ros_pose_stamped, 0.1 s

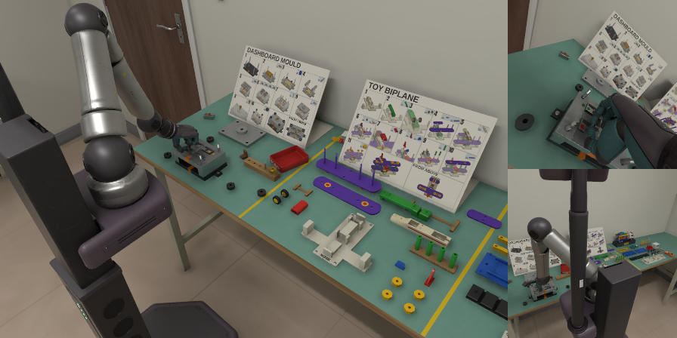R 428 235 72, 9 1 -100, 100 1 9, 0, tips 18 35 107, 19 53 109, 7 44 65, -10 42 58, -22 41 53. Base. Camera -232 -829 941, 52 58 -63, 69 -72 -8
pose: {position: {x: 0.4282, y: 0.2350, z: 0.0723}, orientation: {x: 0.703, y: 0.709, z: 0.037, w: 0.029}}
gripper: {position: 0.0000}
thumb: {thumb_x: 0.0178, thumb_y: 0.0353, thumb_z: 0.1069}
index: {index_x: 0.0190, index_y: 0.0534, index_z: 0.1088}
middle: {middle_x: 0.0068, middle_y: 0.0440, middle_z: 0.0650}
ring: {ring_x: -0.0102, ring_y: 0.0418, ring_z: 0.0583}
little: {little_x: -0.0216, little_y: 0.0408, little_z: 0.0527}
base: {forward: 0.0000, left: 0.0000, turn_left: 0.000}

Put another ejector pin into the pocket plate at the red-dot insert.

pose: {position: {x: 0.4287, y: 0.2332, z: 0.0894}, orientation: {x: 0.703, y: 0.709, z: 0.037, w: 0.029}}
gripper: {position: 0.0016}
thumb: {thumb_x: 0.0178, thumb_y: 0.0323, thumb_z: 0.1068}
index: {index_x: 0.0191, index_y: 0.0564, index_z: 0.1088}
middle: {middle_x: 0.0067, middle_y: 0.0441, middle_z: 0.0649}
ring: {ring_x: -0.0103, ring_y: 0.0420, ring_z: 0.0583}
little: {little_x: -0.0210, little_y: 0.0403, little_z: 0.0533}
base: {forward: -0.0001, left: 0.0001, turn_left: 0.000}
